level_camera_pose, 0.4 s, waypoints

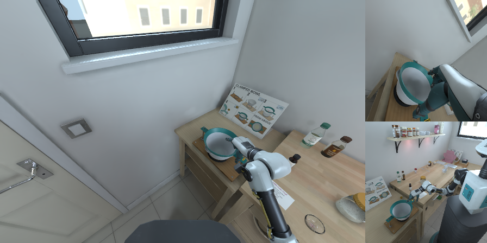R 247 514 367, -4 92 38, -24 -38 89, 72, tips 15 -12 123, 15 106 124, 6 44 74, -10 40 68, -21 38 63. Base. Head 0 41. Camera 719, 0 66 75, 100 0 0
R562629342496592538476462589072t500500500i500500500m500500500r500500500l500500500 B500500500 E500500

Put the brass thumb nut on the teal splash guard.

R573628346501595532483468593044t500520501i500485501r500500498l500501496
